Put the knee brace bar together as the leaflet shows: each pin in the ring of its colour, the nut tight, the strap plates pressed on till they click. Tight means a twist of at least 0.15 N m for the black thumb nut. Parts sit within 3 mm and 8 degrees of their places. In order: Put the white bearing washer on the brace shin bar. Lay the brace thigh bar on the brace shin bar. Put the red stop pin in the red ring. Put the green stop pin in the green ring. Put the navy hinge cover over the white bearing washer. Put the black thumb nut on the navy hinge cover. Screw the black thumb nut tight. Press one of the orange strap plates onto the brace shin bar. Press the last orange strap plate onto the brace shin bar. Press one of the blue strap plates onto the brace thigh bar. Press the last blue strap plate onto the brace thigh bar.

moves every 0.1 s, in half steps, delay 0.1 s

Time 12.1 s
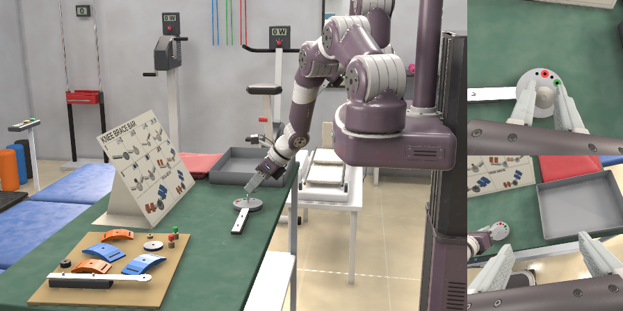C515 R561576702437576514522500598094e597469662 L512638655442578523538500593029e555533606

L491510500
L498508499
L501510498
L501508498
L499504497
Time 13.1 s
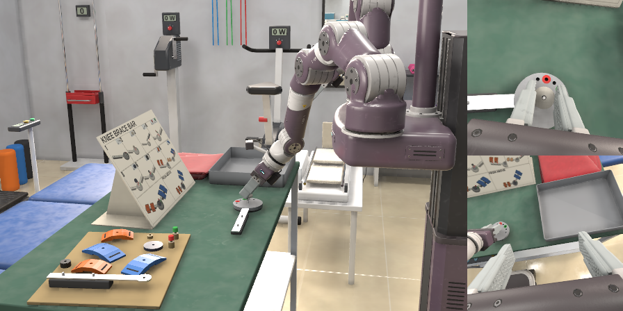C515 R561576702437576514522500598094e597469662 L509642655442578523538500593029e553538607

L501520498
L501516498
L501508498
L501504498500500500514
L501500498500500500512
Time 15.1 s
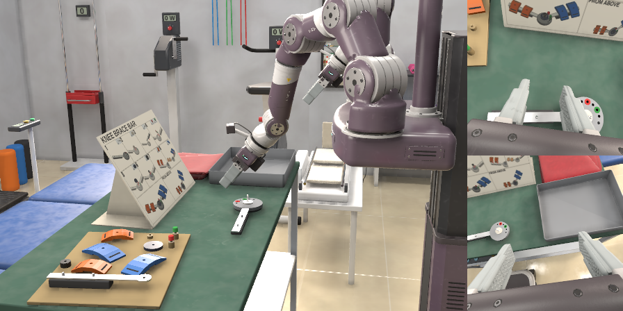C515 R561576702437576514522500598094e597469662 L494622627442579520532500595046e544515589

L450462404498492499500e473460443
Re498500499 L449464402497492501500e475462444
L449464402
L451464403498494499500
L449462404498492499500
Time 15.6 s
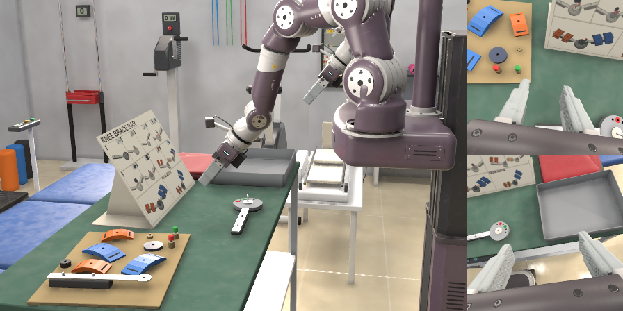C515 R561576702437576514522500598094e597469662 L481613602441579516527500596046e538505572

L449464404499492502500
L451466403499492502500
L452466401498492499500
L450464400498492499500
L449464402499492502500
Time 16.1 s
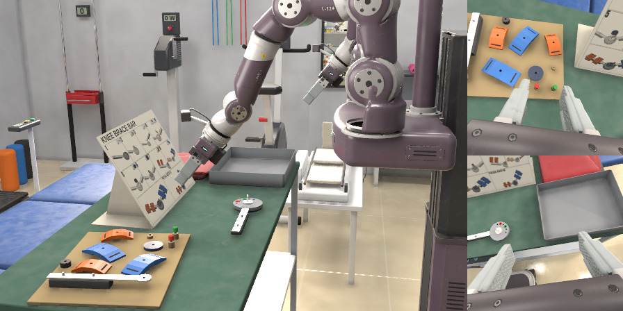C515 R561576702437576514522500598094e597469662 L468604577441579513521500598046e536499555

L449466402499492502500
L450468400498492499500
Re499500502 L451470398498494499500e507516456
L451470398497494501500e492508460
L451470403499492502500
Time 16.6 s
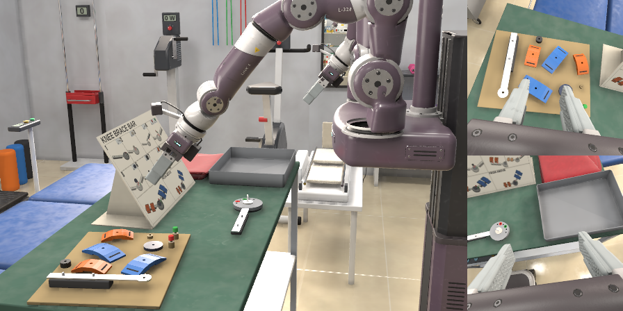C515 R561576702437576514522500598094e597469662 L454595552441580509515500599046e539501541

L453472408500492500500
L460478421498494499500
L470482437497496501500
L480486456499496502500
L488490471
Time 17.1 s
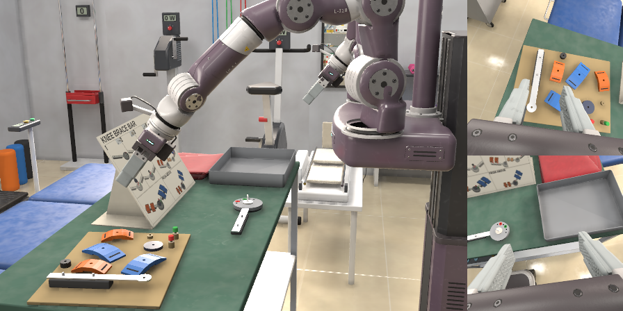C515 R561576701437576514522500598094e597469662 L443589531440580506510500600046e533501533

L495494484
L499496493
hold
hold
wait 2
L500500500
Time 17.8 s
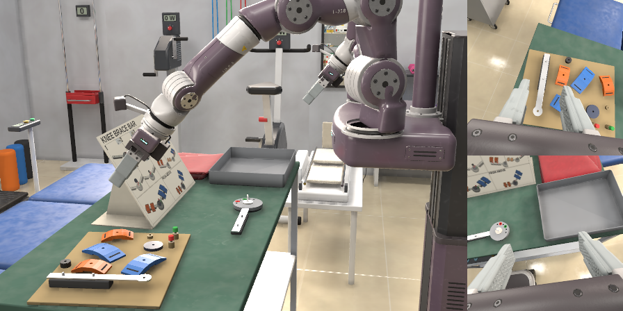C515 R561576702437576514522500598094e597469662 L441588527440580505509500600046e532502531

hold
L502498501
hold
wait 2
R501502498 L501502498
R501510498e499512497 L501510498
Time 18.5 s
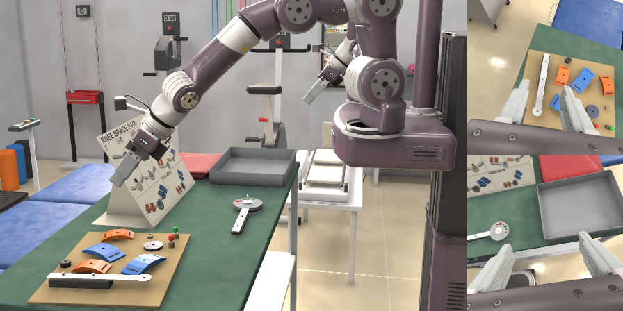C515 R561576702437576514522500598094e597469662 L441588527440580505509500600046e532502531

R501520498e498524495 L501520498
R501530498e500534496 L502532501e497530501
R502540501e499544497 L500540500e497540501
R502552501e499552502 L501552498e500552500
R501560498e501556507 L503558499e498558499
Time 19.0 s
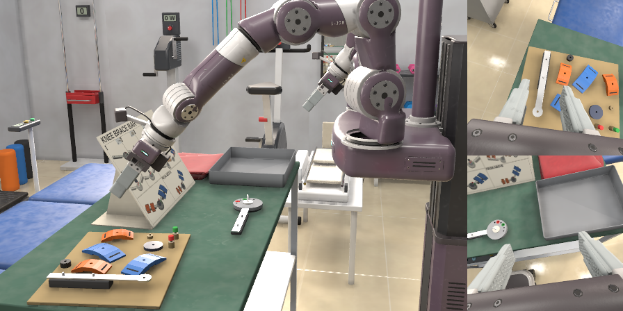C515 R561583702437576514522500598094e597477662 L441595527440580505509500600046e532508531

R501554498e499552506 L503554499e500552500
R503548499e501546503 L503550499e500548500
R503544499e500544500 L501544498e500546500
R501542498e499544497 L501540498e500544500
R501544498e498544499 L501542498e500546500
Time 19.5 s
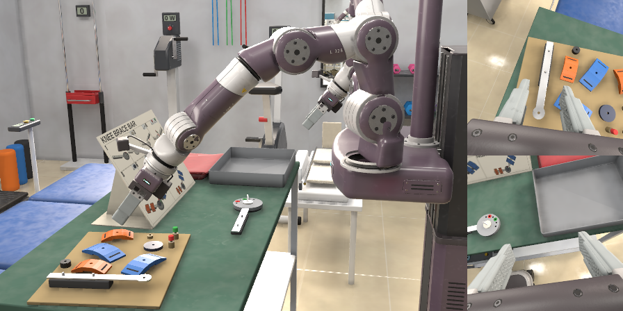C515 R561597702437576514522500598094e597491664 L441610527440580505509500600046e531523531

R501544498e500544500 L501544498e500546500
R501542498e500544500 L502544501e500544500
R501540498e499542497 L502540501e500542500
R503542499e501542498 L501540498e500542500
R503542499e500544500 L501540498e500544500
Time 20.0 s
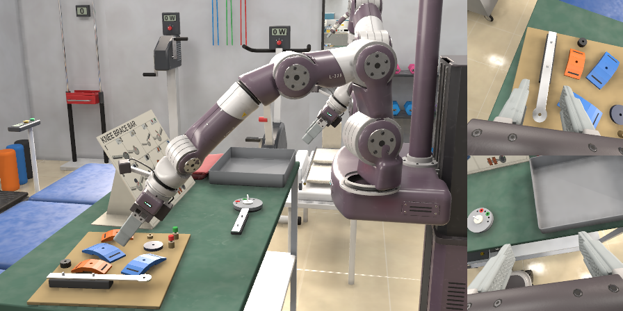C515 R561609701437576514522500598094e597503663 L441622527440580505509500600046e531535531

R501542498e500542500 L503542499e500544500
R501536498e500540496 L500538500e500540500
R501528498e499534488 L500528500e502534501
R502516501e500522491 L503516499e502520501
Le500508500
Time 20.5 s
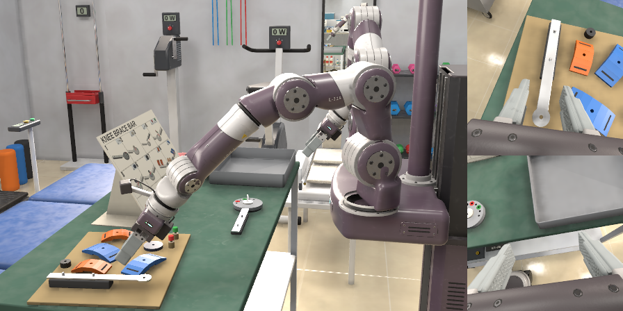C515 R561620701437577514522500598094e597514662 L441632527440580505509500600046e532546531

R503500499 L501500498
hold
hold
L498514504501500498500
L495530506
L492542507501500498500
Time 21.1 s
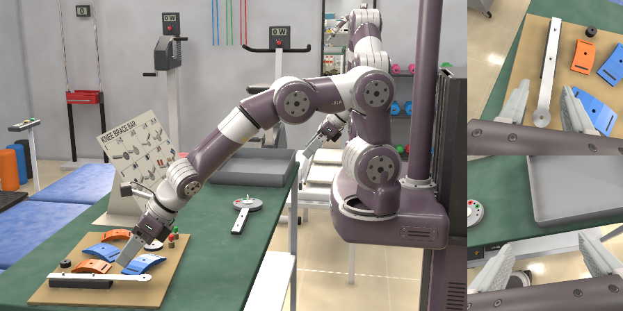C515 R561621702437576514522500598094e597515662 L441634527440580505509500600046e531547531

L493548505
L496540503
L500526500500500500500
L501510498
L501504498
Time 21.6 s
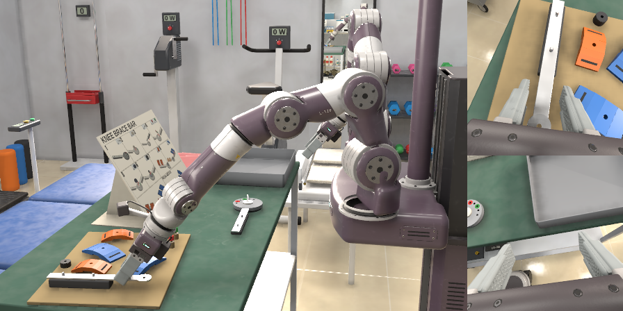C515 R561621701437576514522500598094e597515662 L439645529441581506509499600046e527555532

hold
hold
hold
L503498499500500500467
hold
hold
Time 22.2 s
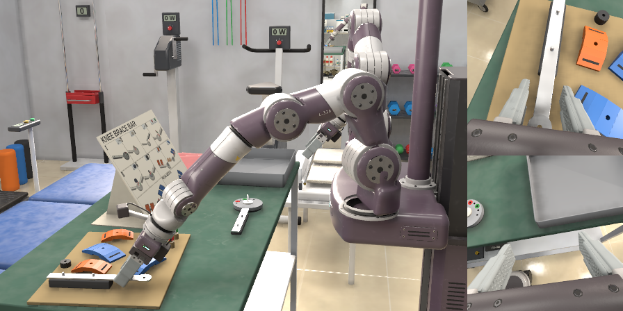C515 R561621702437576514522500598094e597515662 L439645529441581506509499600025e527555532

hold
L501492498
L501480498
L500466500
L502452501
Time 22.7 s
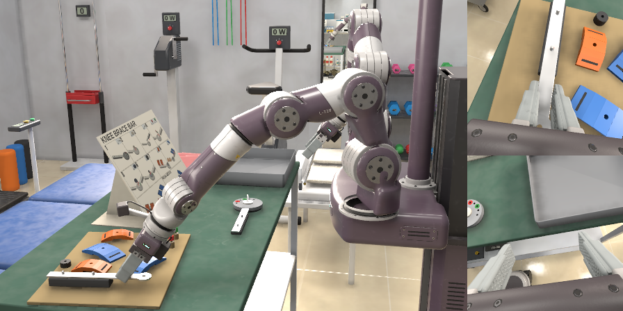C515 R561621701437577514522500598094e597515662 L439643529442581506509499600021e527552532

L503450499
L503464499
L500478500
L500488500e503496499
Le503502499
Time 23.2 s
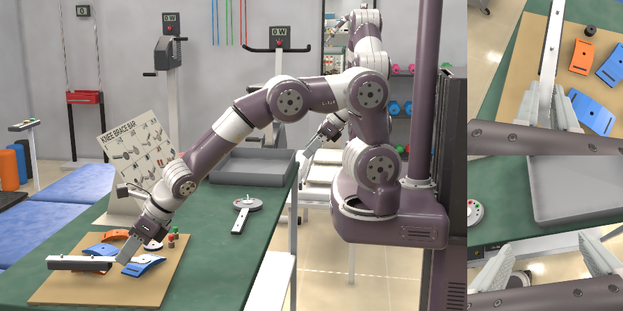C515 R561621702437576514522500598094e597515662 L439634529442581505509500600021e528546532

hold
hold
hold
L508488511501502503500
L516476526501504503500
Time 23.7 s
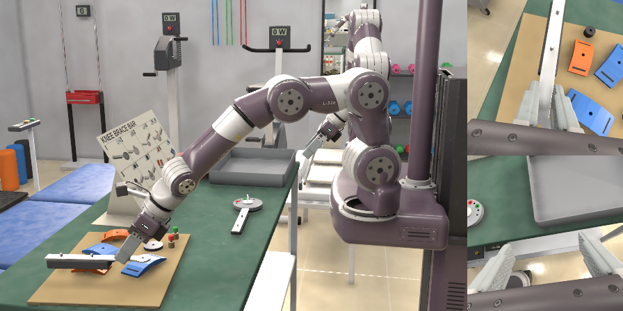C515 R561621701437576514522500598094e597515661 L439633529442581506509499600021e529546532

L527460548502508505500
L538448567503510506500
L543442578503512506500
L546442585504514505500
Re501500498 L549446588504516505500e544450523
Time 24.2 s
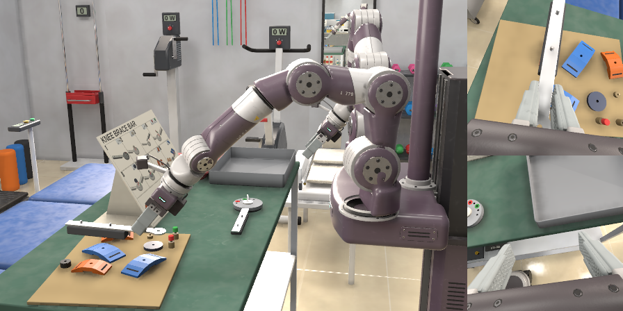C515 R561621702437577514522500598094e597515662 L448621545438577512517499599021e539538537

Re502500496 L550450591504516505500e538446522
Re502500496 L551460594505518503500e535454520
L551468596504520502500
L554476600504520502500
L556484601504520502500
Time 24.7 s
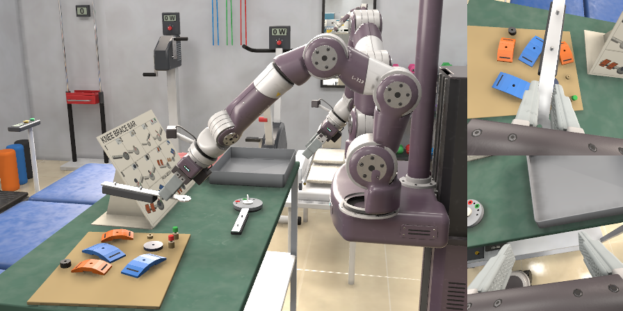C515 R561621702437576514522500598094e597515661 L463610573438574525533497594021e552524544

Re499496506 L556490601502522501500e516498508
Re502496505 L558494602503522499500e514486521
L558498602503522499500
L558502602501522498500
L559508600501522498500
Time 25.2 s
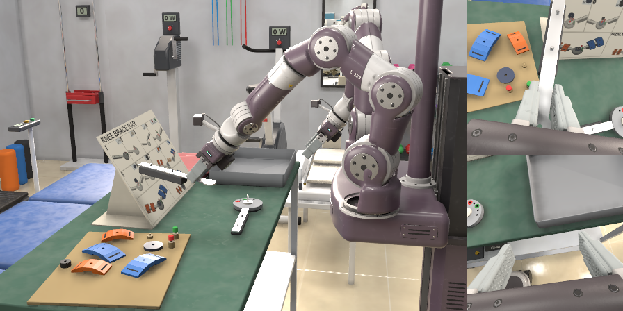C515 R561621702437576514522500598094e597515662 L478609600443574536551497586021e555521550

L559514600499522497500
L557518599499522497500
L558524597499520497500
L555532594498520499500
L554542591498518499500
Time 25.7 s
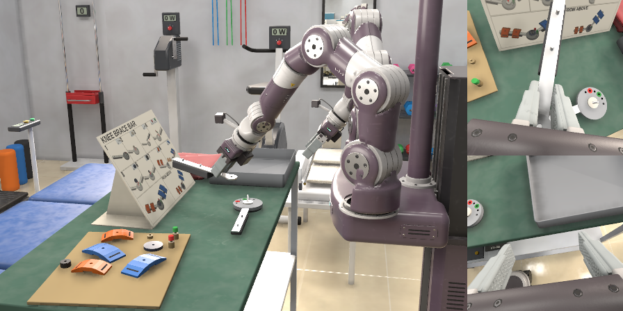C515 R561621702437576514522500598094e597515662 L491614623451576543564498577021e553521560

L552548587496516498500
L551554585497514496500
L550558582496512498500
L546558576498510499500
L539550563498510499500
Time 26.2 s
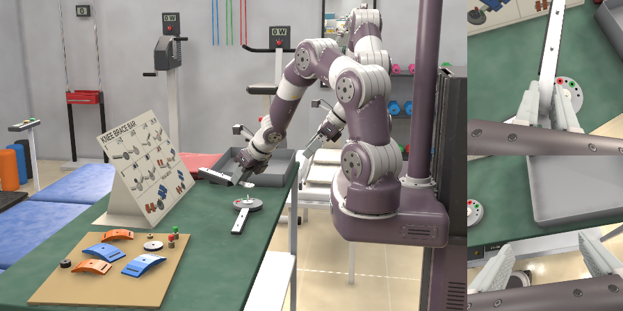C515 R561621702437576514522500598094e597515662 L504629646458579545573500568021e551530578

L533540549498508499500
L523526534
L514516521500504500500
L506508510
L503504504
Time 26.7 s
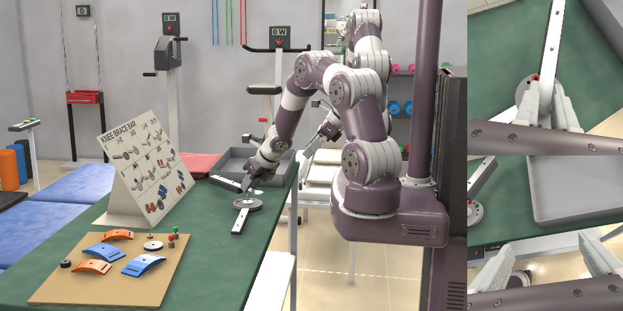C515 R561621702437576514522500598094e597515662 L511638656461580546577501564021e552538589

hold
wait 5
L499496497
hold
hold
hold
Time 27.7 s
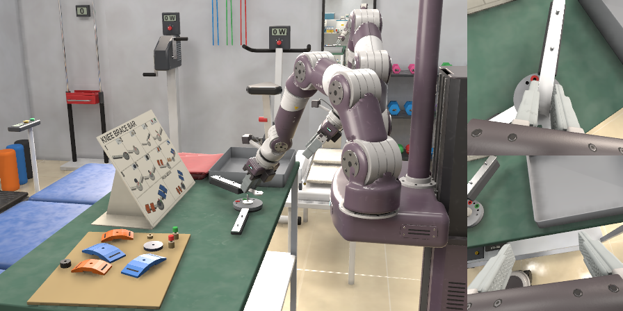C515 R561621702437576514522500598094e597515662 L511638656461580546577501564021e552538589

L493500505
L483502516
L474504525498500499500
L469504529
L475508523
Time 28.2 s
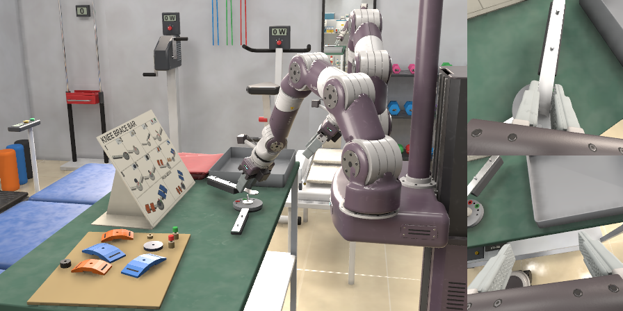C515 R561621702437576514522500598094e597515662 L506639660462581545577501564021e549539593

L485508515
L495506506
L500506500500502500500
L500506500
L501508498
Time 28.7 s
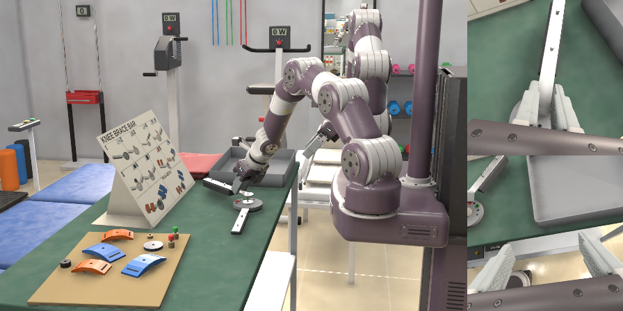C515 R561621702437576514522500598094e597515662 L503642664462581545577501564021e546543596

L501506498
hold
hold
hold
L499506497
L499514497
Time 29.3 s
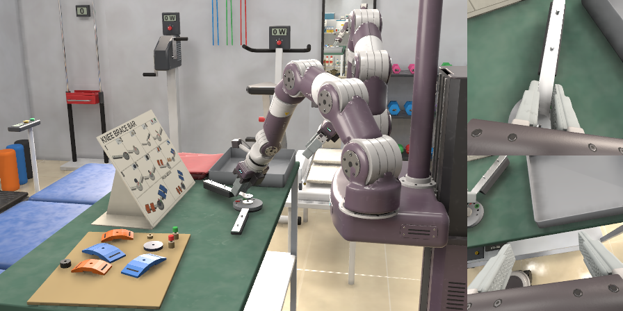C515 R561621702437576514522500598094e597515662 L503643664462581545577501564021e546544597

L501516498
L501512498
L501506498
L501502498500500500515
L501502498501498498510
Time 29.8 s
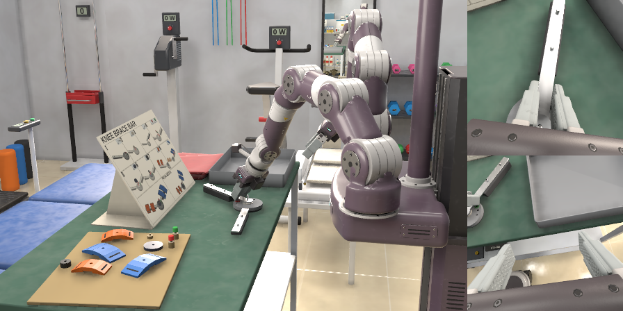C515 R561621702437576514522500598094e597515662 L503647664462581545577501564021e545547597

hold
L501502498500500500500
L501500498
L501488498
L501474498
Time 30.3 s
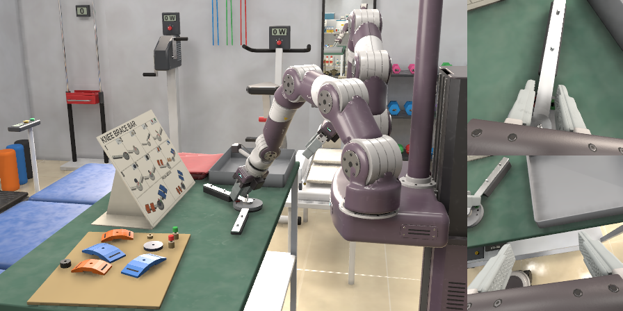C515 R561621702437576514522500598094e597515662 L503647664462581545577500564031e545547597

L500454496
L497444487
L483450460500502500500
L464464430502504501506
L456476412502506501500
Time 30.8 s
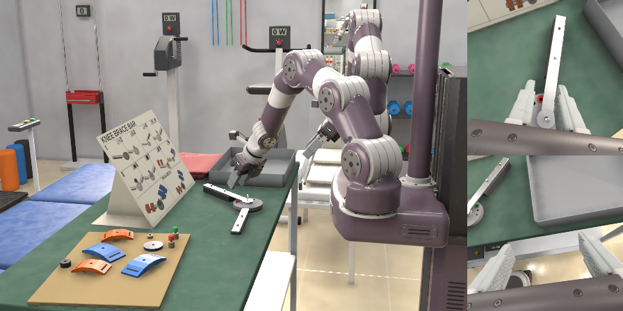C515 R561621702437576514522500598094e597515662 L501635658463581546577500563031e545537593

L455484405500506500500
L455490405499504502500
L452494405499504502500
L452494405500504500500
L453494404500504500500
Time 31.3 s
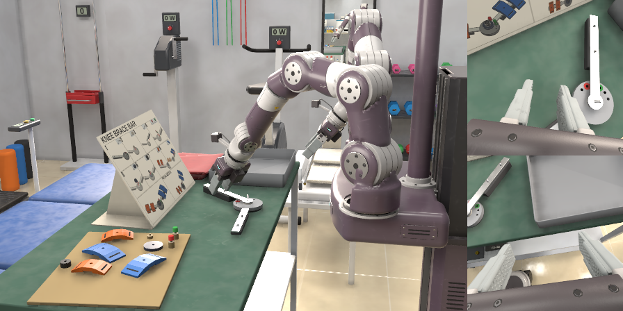C515 R561621702437576514522500598094e597515662 L488631634464580549580500559037e543537572

L453496404501506503500
L453496404501506503500
L453498404500504500500
L452500405500504500500
L452500405499504502500
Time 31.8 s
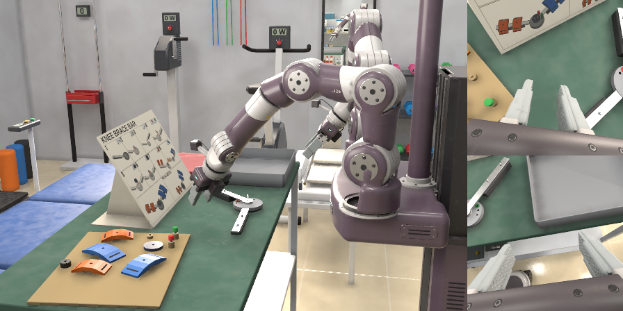C515 R561621702437576514522500598094e597515662 L476630609466579552583499555037e542540556

L454502406499504502500
L455504409499504502500
L456506414500504500500
L465506428500504500500
L474504446
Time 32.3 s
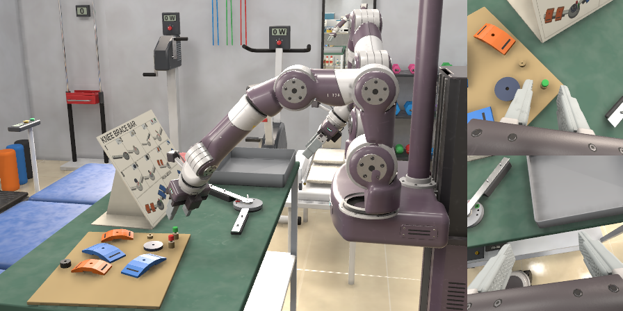C515 R561621702437576514522500598094e597515662 L464631586468578554586499551037e535542546

L483502464499502502500
L490500477
L496500487
hold
hold
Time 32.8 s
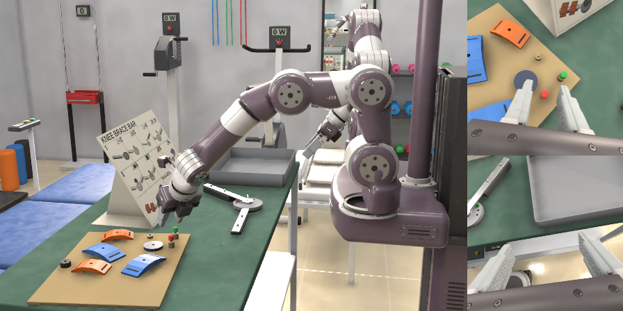C515 R561621702437576514522500598094e597515662 L460632579468578554586500550037e532544542

hold
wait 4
L500512504
L499526511501500498500
Re499500502 L497538514e487532507
L498544512e486534506
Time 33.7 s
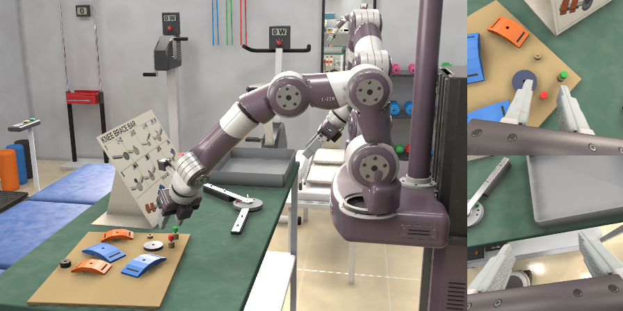C515 R561621702437576514522500598094e597515662 L460635580469578554586500550037e530546542

L501536507500500500500e489526503
Re498502499 L502522501e495520502
R501498498 L502512496
L501504498
L501500498
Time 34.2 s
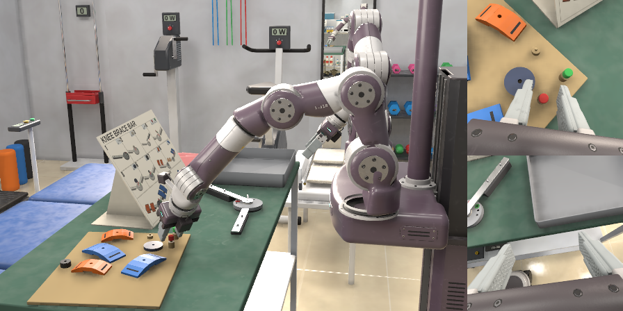C515 R561621702437576514522500598094e597515662 L459643582470578554586499550037e528552543

hold
L501498498500500500470
hold
hold
hold
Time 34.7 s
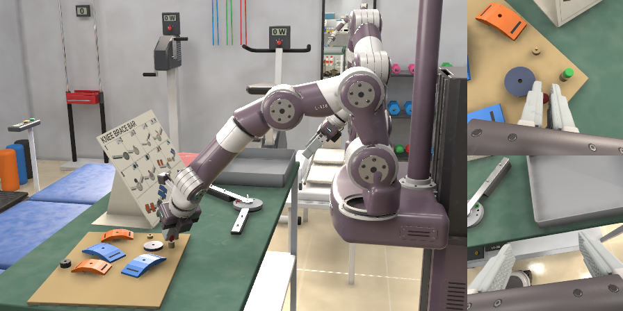C515 R561621702437576514522500598094e597515662 L459644582469578554586499550012e528552543

L501496498
L501486498
L501474498
L503458499
L503450499
L501458498
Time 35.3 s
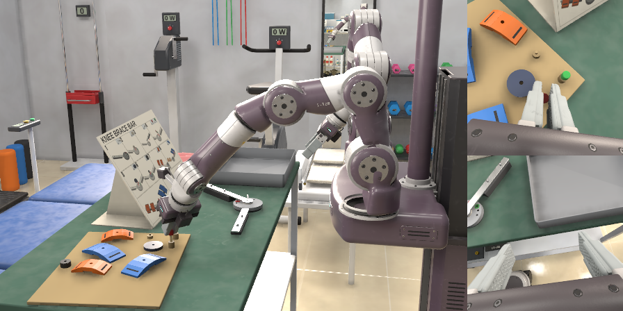C515 R561621702437577514522500598094e597515662 L459639582469578554586499550012e530549543

L501472498
L500484500
L500490500
hold
hold
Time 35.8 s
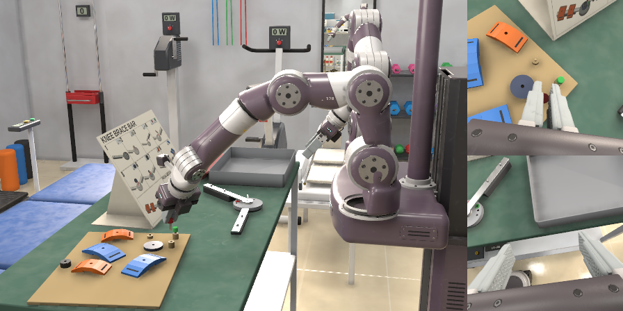C515 R561621702437576514522500598094e597515662 L459632582469578554586499550012e531544543

hold
L510496512500502500500
L519494528500504500500
L536492552500504500500
L552490574502506501500
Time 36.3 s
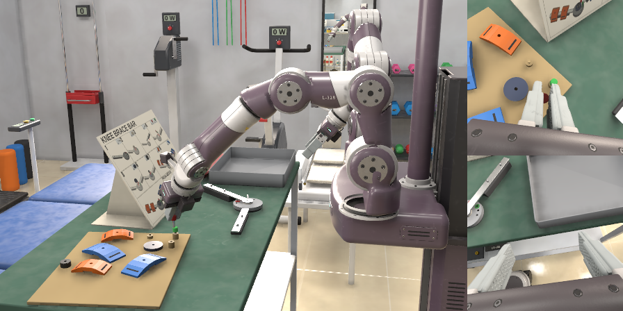C515 R561621702437577514522500598094e597515662 L462631586470579554587499549012e532543544

L560490585502508501500
L562492589503510499500
L563494591503510499500
L562496593502508501500
L562498593500508500500
